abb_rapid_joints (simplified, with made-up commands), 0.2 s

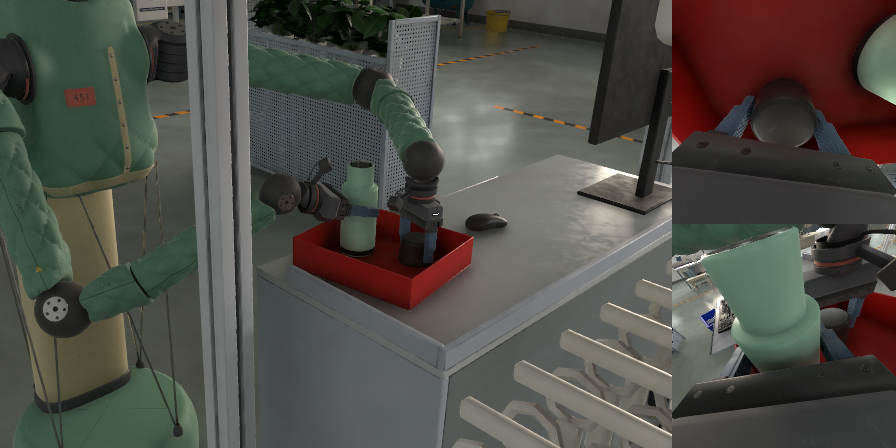R joints 37 4 -54 103 -137 44 -6, 693 349 112, 32 91 -26, 94 -33 0, 77. L joints 72 57 -79 95 -100 87 115, 809 400 29, 0 0 -100, -97 23 0, 79. Torso joints 713. Camera 1733 -757 726, -65 64 -40, 69 72 3
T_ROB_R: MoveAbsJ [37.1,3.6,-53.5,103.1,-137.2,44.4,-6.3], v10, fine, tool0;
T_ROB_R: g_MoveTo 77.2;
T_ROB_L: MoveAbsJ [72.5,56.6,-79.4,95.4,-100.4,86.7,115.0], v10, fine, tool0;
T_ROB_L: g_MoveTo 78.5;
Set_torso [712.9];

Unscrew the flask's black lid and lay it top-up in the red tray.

T_ROB_R: MoveAbsJ [37.1,3.6,-53.5,103.2,-137.2,44.5,-6.3], v10, fine, tool0;
T_ROB_R: g_MoveTo 110.0;
T_ROB_L: MoveAbsJ [72.4,56.7,-79.4,95.4,-100.4,86.6,115.0], v20, fine, tool0;
T_ROB_L: g_MoveTo 93.2;
